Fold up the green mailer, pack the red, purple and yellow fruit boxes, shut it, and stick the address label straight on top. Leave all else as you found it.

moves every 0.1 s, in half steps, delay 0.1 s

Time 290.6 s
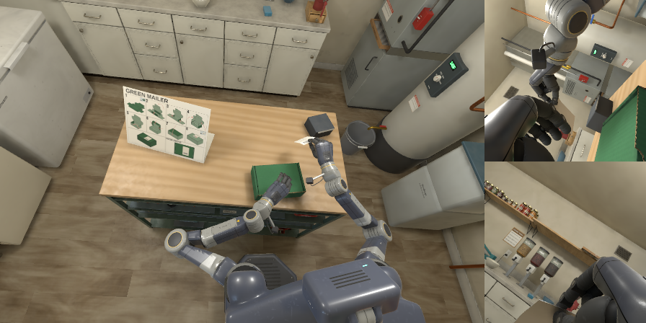C562 R597718389481556581486417554000t516542623i519552625m506545563r490543556l478541551e672746296 L564736345518566573428559463050t515486624i521421626m504421625r488420622l473418609e463740279

R431504423503506499500e453526517 L472488524470484487500
R432508421503506499500e447526518 L458490530470488487500
R432512421503508499500t503510496i501485493e442526519 L442492543468496486500
R434514422504508501500e435524519 L431492553471504483500e460446463
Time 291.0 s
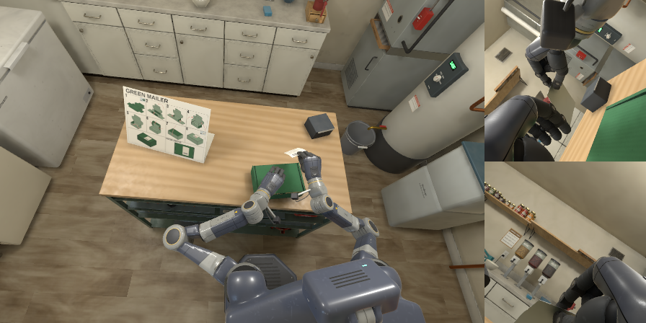C562 R583719372486554583489416553000t516542623i519552625m506545563r490543556l478541551e662753299 L557735351518580557439555443050t515486624i521421626m504421625r488420622l473418609e462733283

R436516426505506503500e436522513 L424490560475508481500e472478462
R441520429505506503500i496485493e438522509 L424490563478512478500e496524478
R458516448504506501500 L444492547486512481500e510540492
R481508475t506511496i498486493 L476496518e508526498
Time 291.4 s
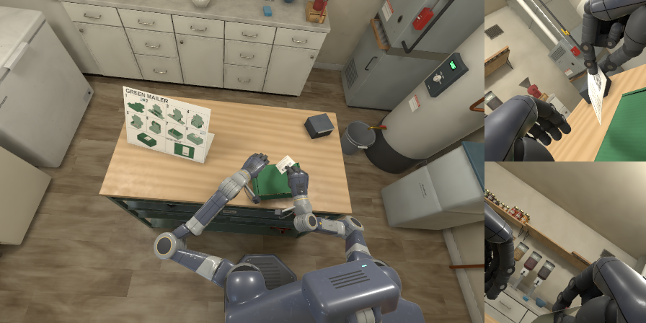C562 R570723356489550586493414550000t513542623i518551624m506545563r490543556l478541551e648758302 L541733364533585540443552437050t515486624i521421626m504421625r488420622l473418609e456729276

R497502493500500500500i502489495
R504500498
hold
hold
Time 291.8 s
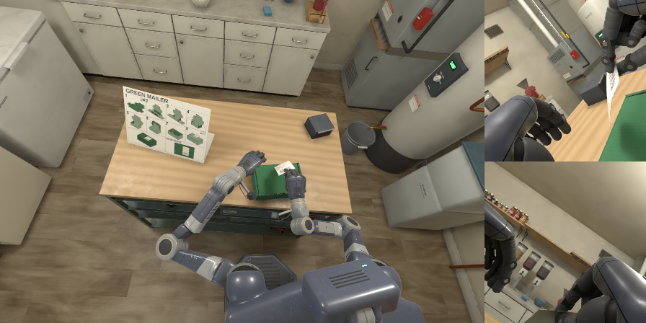C562 R569723355489550586493413550000t513542623i517551624m506545563r490543556l478541551e645759302 L540733365536585539443553437050t515486624i521421626m504421625r488420622l473418609e457732276

hold
R502500501
hold
L502498497
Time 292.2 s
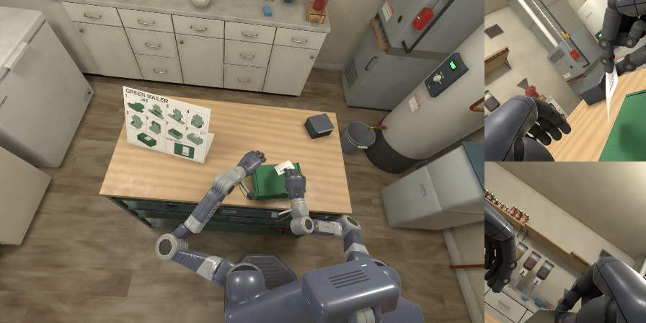C562 R569723355490550586493414550000t513542623i517551624m506545563r490543556l478541551e645759302 L540733365536585539443553437050t515486624i521421626m504421625r488420622l473418609e457732276

R501500498
hold
R501500498501502503500
R499504497498510513500
R499510497498518525500t509512496
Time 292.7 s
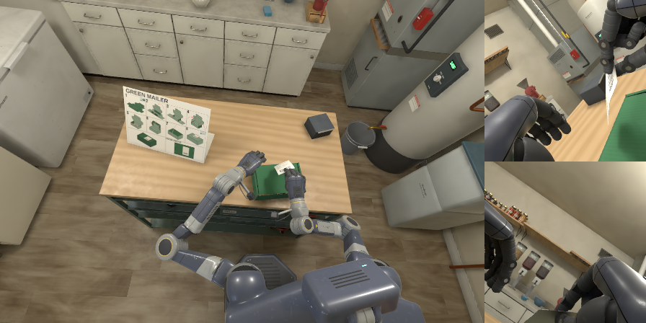C562 R569724355490550586496413550000t513542623i517551624m506545563r490543556l478541551e645759302 L540733364536585539443553437050t515486624i521421626m504421625r488420622l473418609e457732275

R498512496498520528500
R498512496497522529500
R499512497496522528500
R499512497497520527500
